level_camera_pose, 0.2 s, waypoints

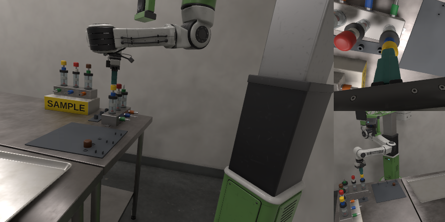R -282 129 1029, 0 100 0, 31 0 -95, 0. Base. Camera 373, 3 24 97, 99 -12 0
R429532507500600500531500405000 B500500500

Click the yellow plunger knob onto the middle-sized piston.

R429534507500600500531500405000
